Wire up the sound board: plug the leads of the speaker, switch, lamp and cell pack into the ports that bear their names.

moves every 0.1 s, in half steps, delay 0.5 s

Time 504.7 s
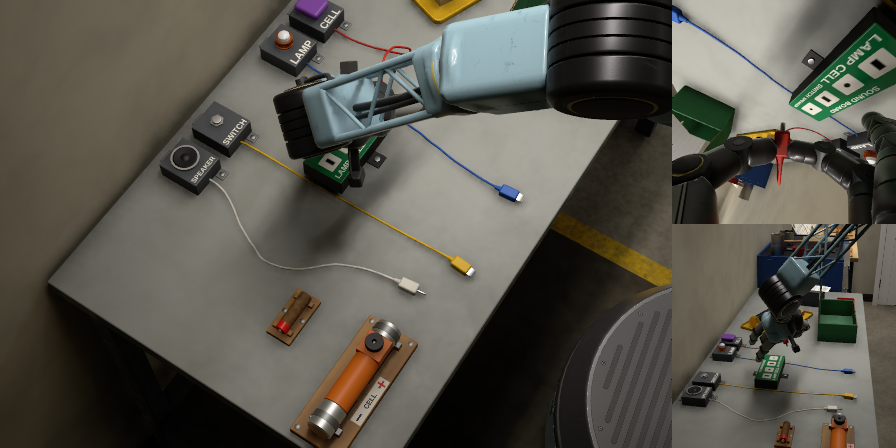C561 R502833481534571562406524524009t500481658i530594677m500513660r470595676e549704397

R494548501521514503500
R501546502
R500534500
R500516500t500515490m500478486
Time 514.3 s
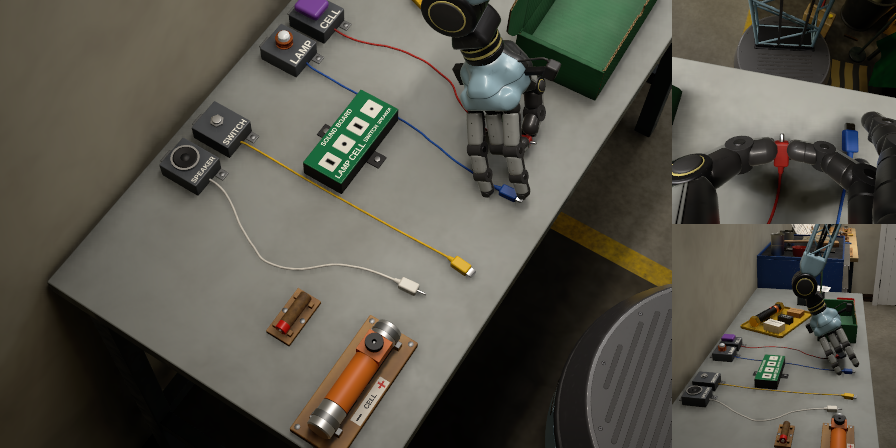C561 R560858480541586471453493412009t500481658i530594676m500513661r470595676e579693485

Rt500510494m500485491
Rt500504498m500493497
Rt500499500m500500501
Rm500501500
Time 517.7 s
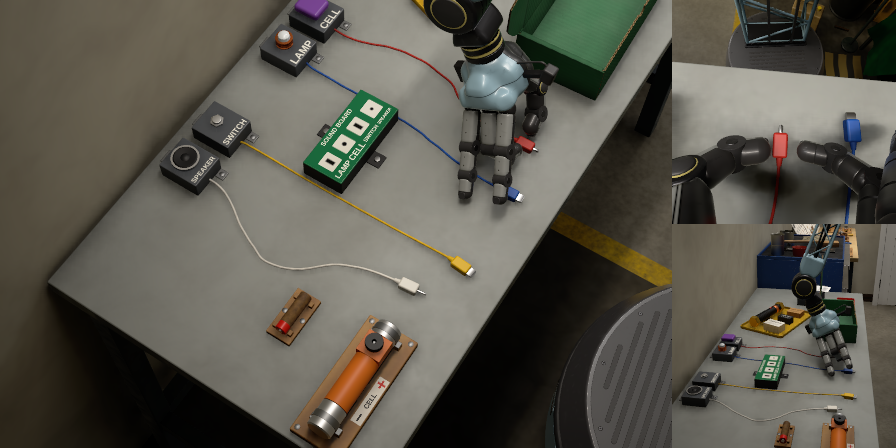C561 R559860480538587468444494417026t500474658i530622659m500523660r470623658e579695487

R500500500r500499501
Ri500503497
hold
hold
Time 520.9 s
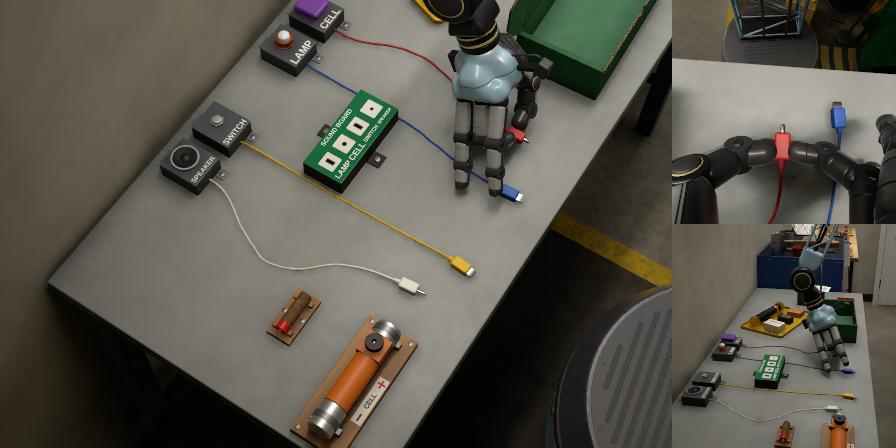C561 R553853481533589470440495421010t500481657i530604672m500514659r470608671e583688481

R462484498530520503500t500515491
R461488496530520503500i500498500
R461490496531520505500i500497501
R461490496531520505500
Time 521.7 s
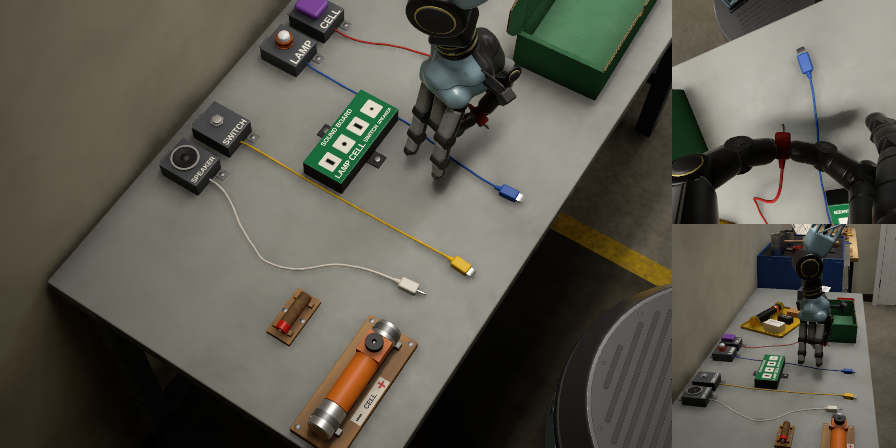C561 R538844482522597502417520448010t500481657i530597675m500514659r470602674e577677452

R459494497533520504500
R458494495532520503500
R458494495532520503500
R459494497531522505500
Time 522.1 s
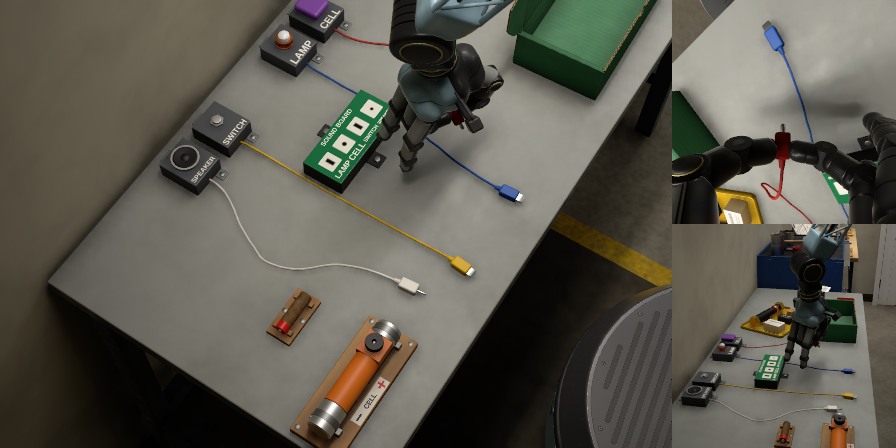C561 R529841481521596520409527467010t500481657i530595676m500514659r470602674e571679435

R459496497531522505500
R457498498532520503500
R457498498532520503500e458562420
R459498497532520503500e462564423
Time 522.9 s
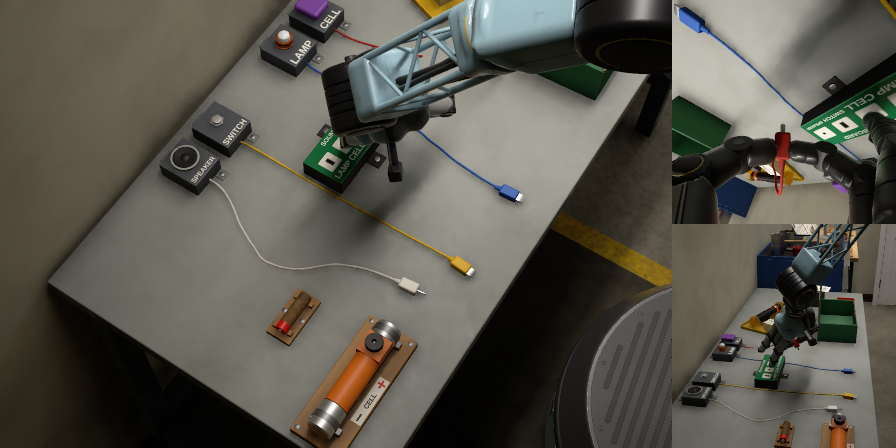C561 R511838480527581552404525510010t500481657i530595676m500514659r470602674e555695402

R459502497530520503500
R460504499530520503500
R462512500530520503500
R469524499526516503500
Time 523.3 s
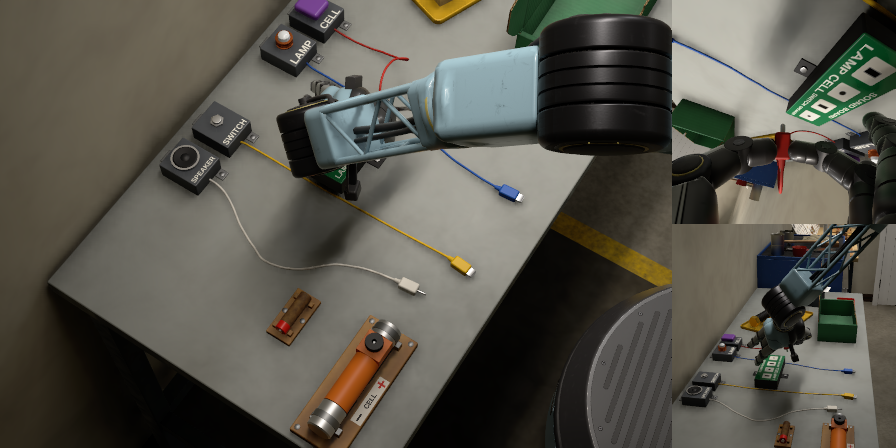C561 R502838480533569564406517530010t500481657i530595676m500514659r470602674e548710390

R482530500516510501500
R494532501
R501522502t500514492i500499500m500477486
R500510500t500511494i500497501m500482490r500504497
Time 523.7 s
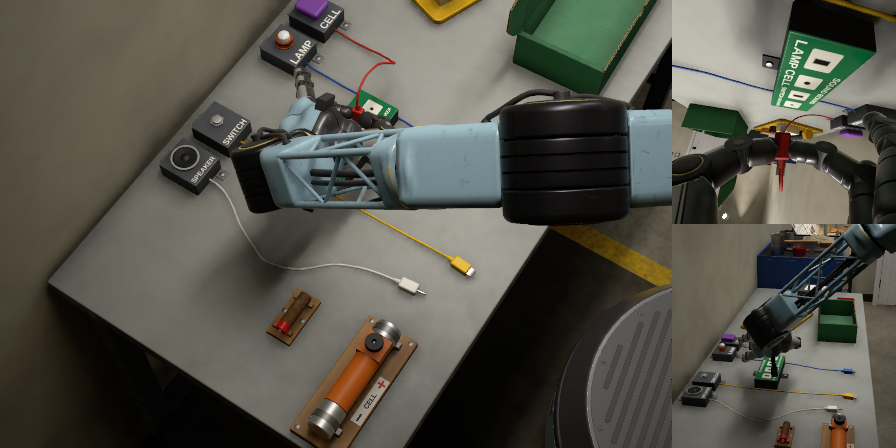C561 R494838479542555572412505548010t500481657i530595676m500514659r470602674e540728383

Rt500508496i500495502m500487494r500503498
Rt500507497i500498501m500489495r500504497
Rt500506497i500501500m500490495
R499508498t500505497m500491495r500506496
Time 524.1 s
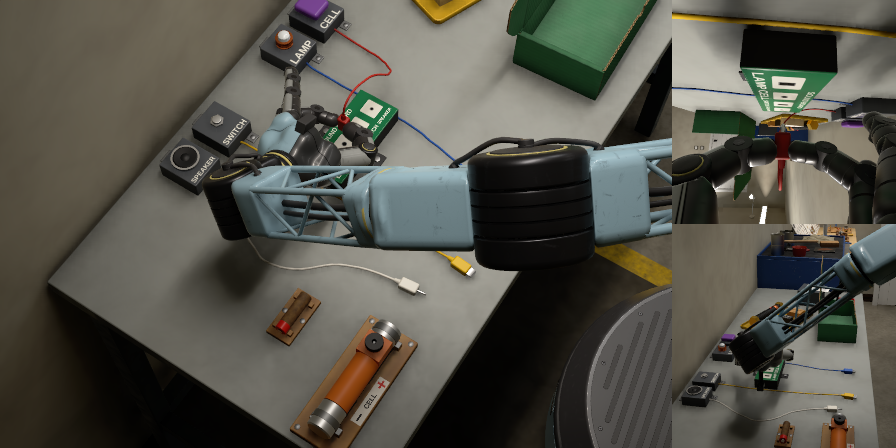C561 R490844479547549574416499554010t500481657i530595676m500514659r470602674e537738383

R498516496499500503500t500505498m500492496
R498522496
R498520496499500503500t500504498i500501500m500493496
R499516498m500493497r500506496
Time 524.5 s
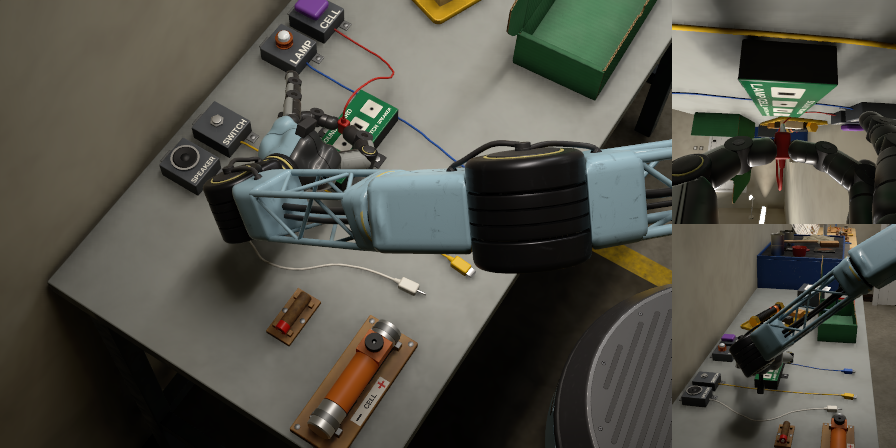C561 R490845479547549574416499554011t500481657i530591677m500515660r470601675e537738383

R500510500
R503508501t500504498
R501508502m500494497
R501506502
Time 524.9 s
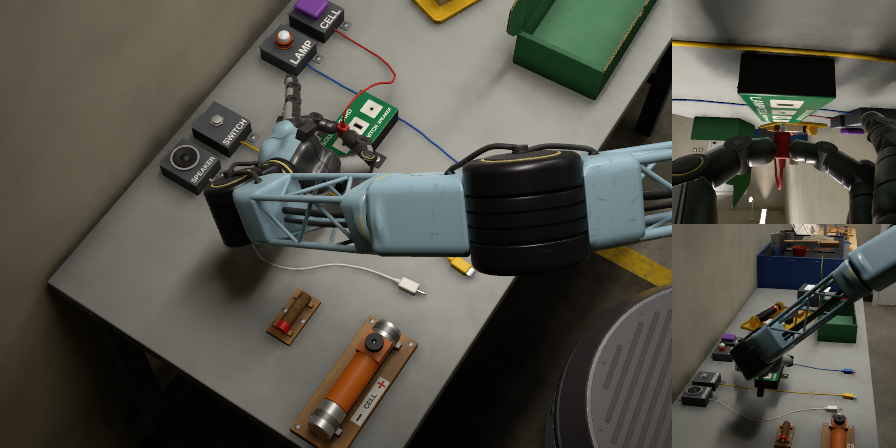C561 R490848479546550574416499554012t500480658i530594677m500515660r470601674e536740383

Rm500492496
Rt500505498m500491496
Rt500506498m500490495
Rt500507497i500501499m500488494r500506496
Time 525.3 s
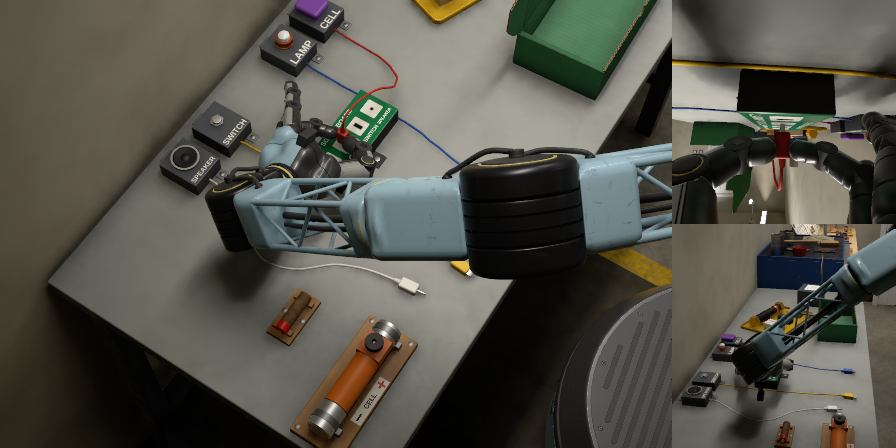C561 R490850478546550574416498554012t500480657i530595677m500515661r470602674e536742383

R503506501t500510495m500483491
R504508503i500500499m500483490
R504512503t500510495
R502512504m500483491
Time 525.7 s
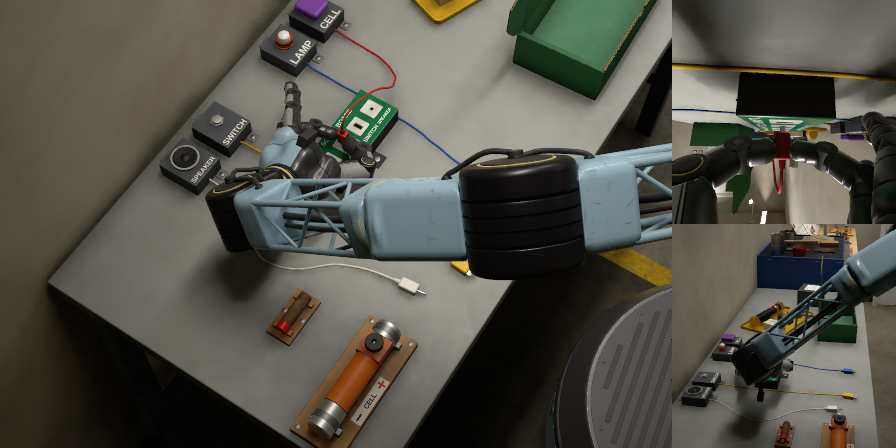C561 R490851478546550574416498554012t500480657i530595677m500515660r470602674e536742383

R502514504
R503516505
R503518505
R503520505
hold
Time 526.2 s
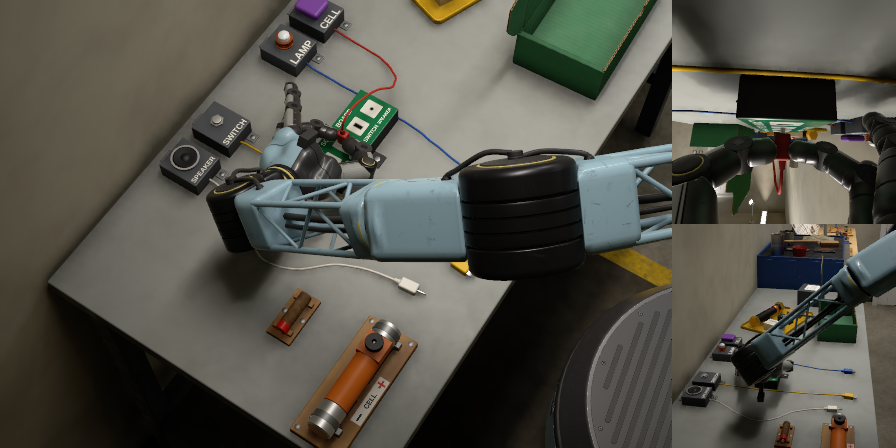C561 R490852478546550574416498554011t500481657i530594676m500515659r470603673e536742383

hold
R504516505
hold
hold
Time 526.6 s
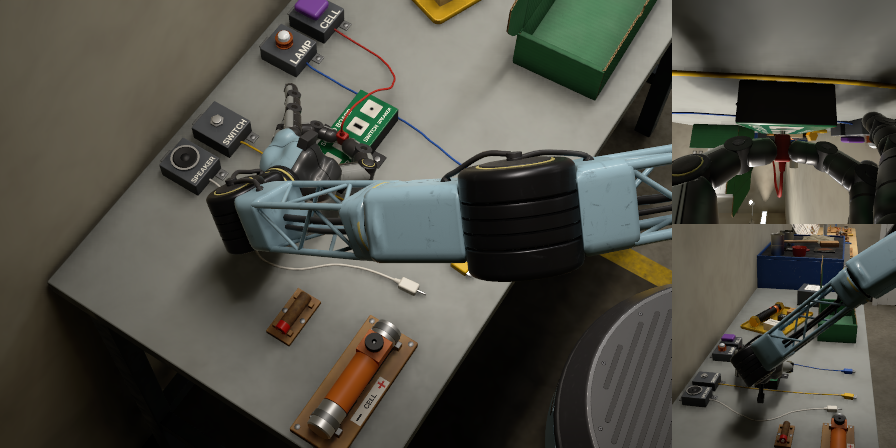C561 R490852478545550574416498553011t500481656i530594676m500515659r470603673e535743383

hold
R504518505
R504520505
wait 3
R504512505t500509497m500484493
R504508503t500508497m500486494
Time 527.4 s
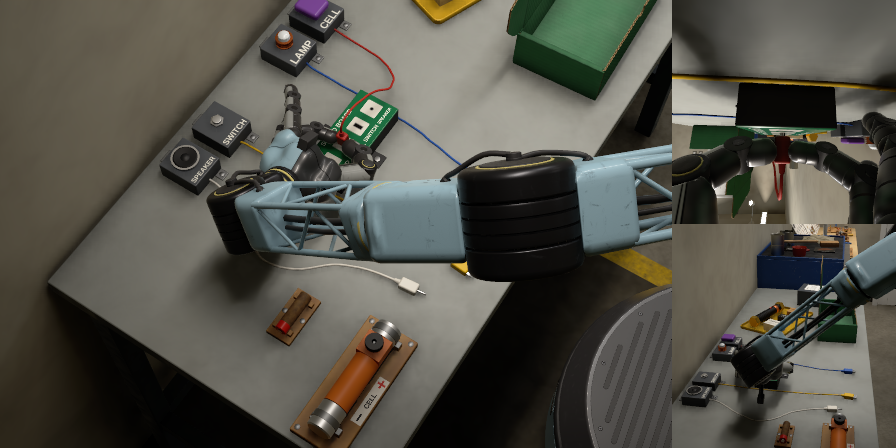C561 R490853478545550573416498554011t500481656i530594676m500515659r470603673e535743383

R504506503t500507498m500488495
Rt500505499m500491497r500504498
R504506503t500502499m500497499r500501499
R504504503t500499500m500499500r500501500
R503500507499500498500m500500499r500499501
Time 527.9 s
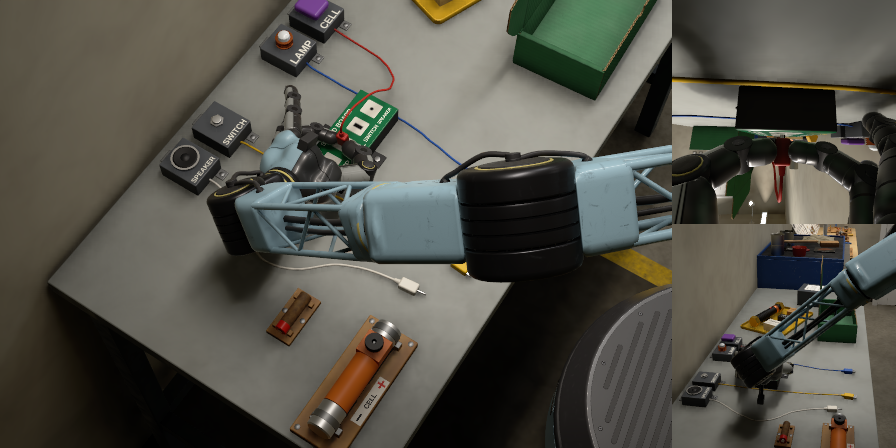C561 R490853478545551573416498554011t500481656i530594676m500514659r470603673e535743383

R502496508t500499500m500500499
R502494510498500496500t500499500m500501500
R503492507t500497500i500504498m500503500r500502499
R502494504t500495500m500505500
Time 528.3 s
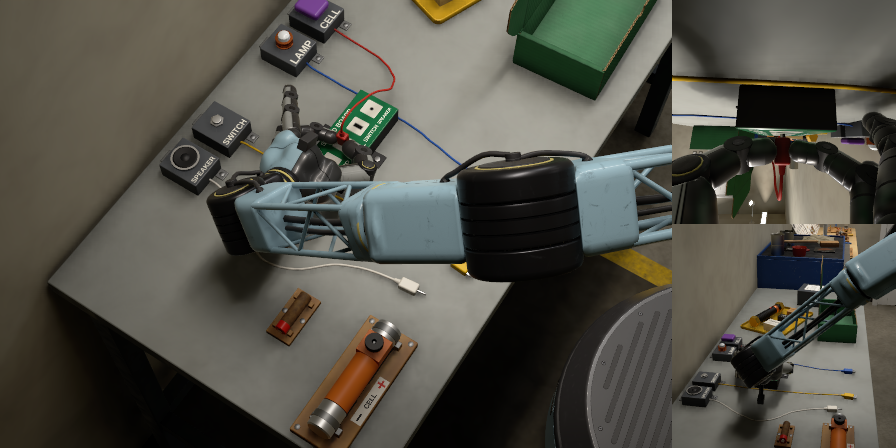C561 R490853478545550573416498554012t500480657i530594676m500516659r470604673e535743383

R501496502t500495500
Rt500502501i500528482m500499501r500517487
Rt500506501m500496501r500519485
Rm500496501
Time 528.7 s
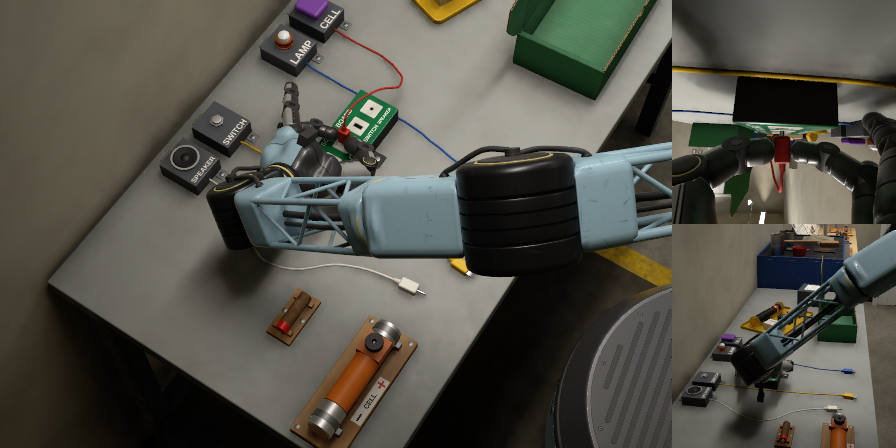C561 R490852480546550573416500553016t500478657i530595676m500517659r470604673e535742384

Rt500505500m500495500
Rt500499500m500498500
Rt500500499i500500501m500497498r500502498
Rt500502499i500494505m500495497r500499501
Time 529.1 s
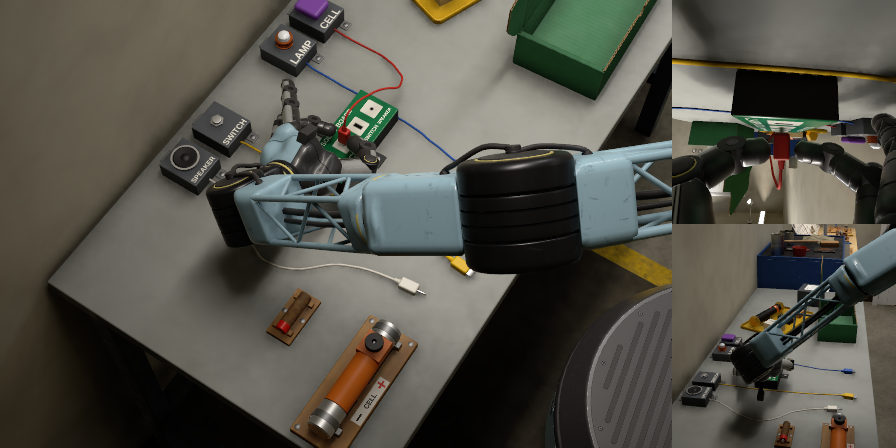C561 R490851480546550573416500553019t500477657i530617663m500519660r470616665e535742384

Rt500504498i500493506m500493496r500494505
Ri500490508r500492506
Rt500505498i500493505m500493497r500491507
Ri500495503r500492506
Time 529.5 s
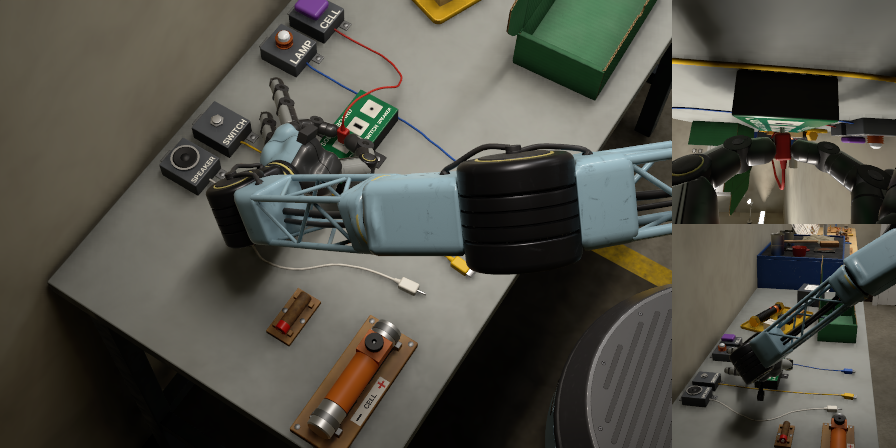C561 R490851480546550573415500553015t500479658i530625657m500517660r470622659e535742384

Ri500498501r500492505
Ri500501499r500496503
hold
Ri500504497r500496502
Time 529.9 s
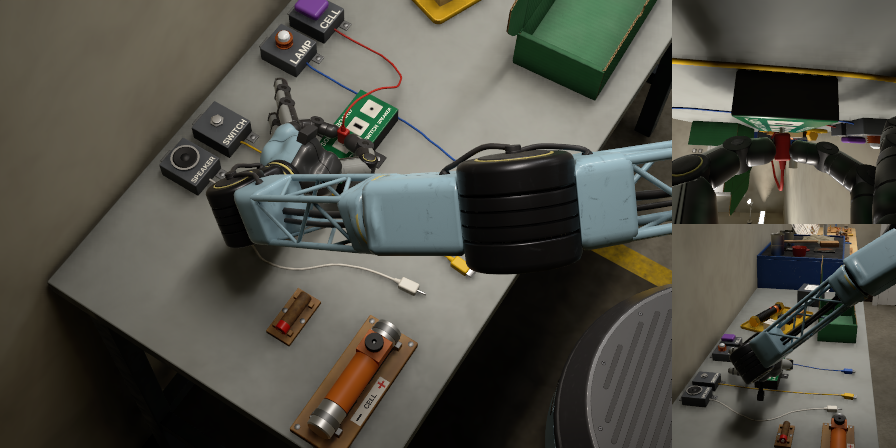C561 R490851480546550573416500553013t500480657i530611668m500515659r470614666e535742384

Rr500499500
hold
Rr500497502
Rr500494503
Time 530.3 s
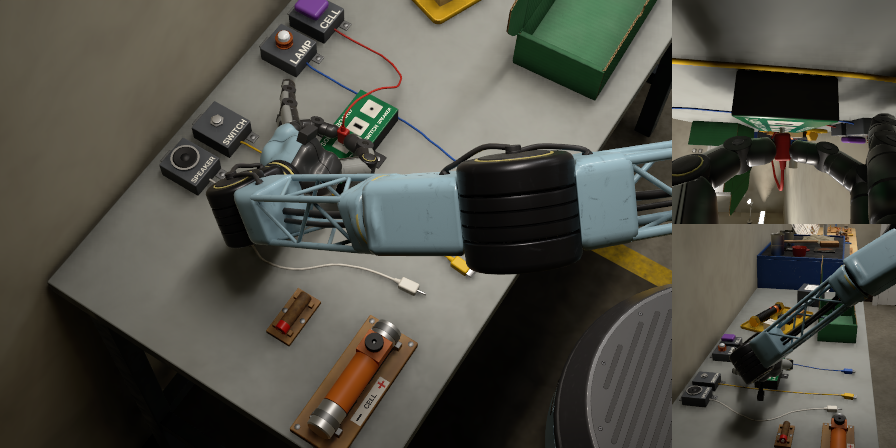C561 R490851480546550573415500553012t500480657i530603673m500516660r470609670e535742384

Rt500506497i500507495m500491495r500495503
Rt500511495i500509494m500483491r500500499
Rt500515491i500508495m500476485r500499500
Rr500498501
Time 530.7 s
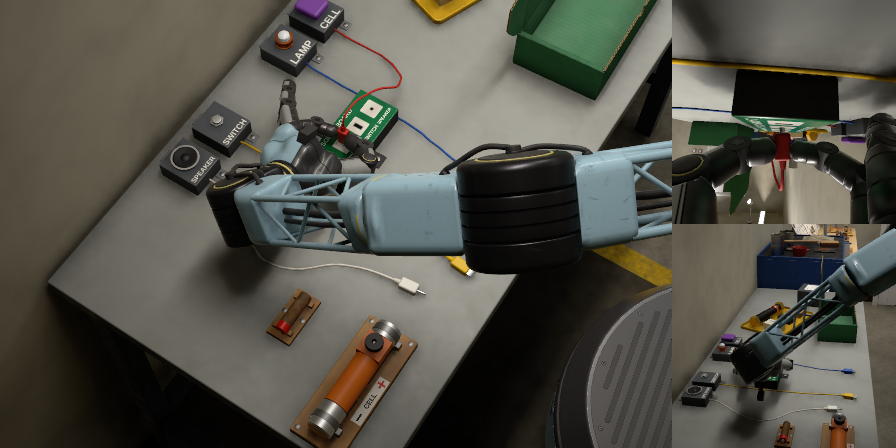C561 R490851480546550573415500553012t500480657i530602674m500516660r470607671e535742384

Rt500516491i500504497m500476485r500494503
Ri500502499
hold
Rr500497501
